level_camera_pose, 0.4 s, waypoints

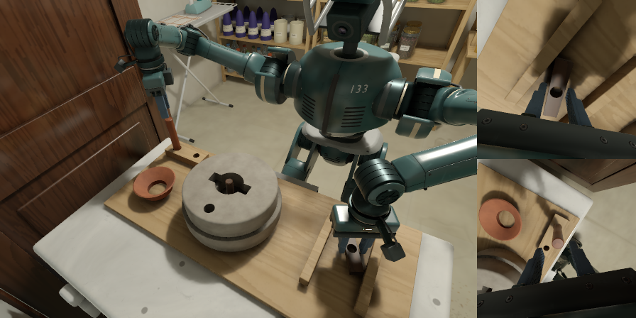R -245 399 671, 0 100 0, -15 0 99, 44. L 204 552 302, 0 100 0, -100 0 8, 34. Base. Camera 588, -5 67 74, 100 8 0
R439600418500600500485500599044 L551638325500600500400500508034 B500500500

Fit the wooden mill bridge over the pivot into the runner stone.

L551639325500600500400500508000
